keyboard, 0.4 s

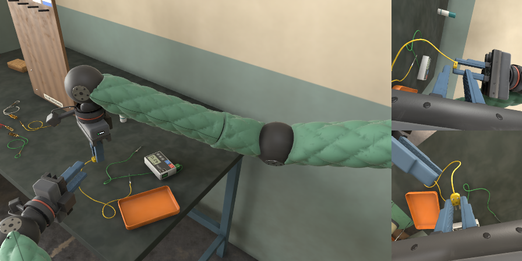R -238 541 631, 0 100 0, -59 0 81, 15. L -271 549 574, 33 0 95, 0 -100 0, 25. Camera 679, 2 58 81, 100 -4 0

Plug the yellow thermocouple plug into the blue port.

R> x14 L> d4 f1 w9 x4
